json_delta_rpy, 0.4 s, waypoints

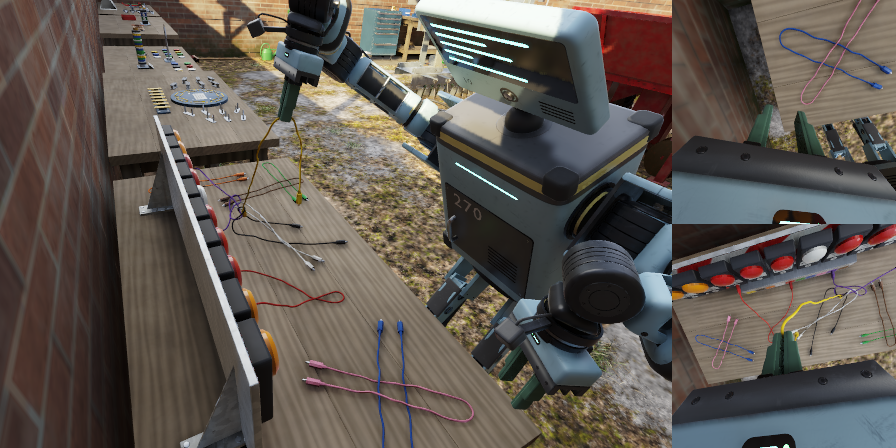R 520 -228 450, 24 -1 -97, -1 -100 1, 3. L 388 321 228, 8 -3 -100, -43 -90 -1, 32. Base. Camera 786 432 686, -44 -70 -57, -88 47 9

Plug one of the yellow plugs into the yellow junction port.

{"right": {"position": {"x": -0.1, "y": 0.1, "z": 0.2}, "grip": 0.00}, "left": {"position": {"x": 0.2, "y": -0.1, "z": -0.1}}, "base": {"forward": -0.1, "left": 0.0, "turn_left": 0.0}}
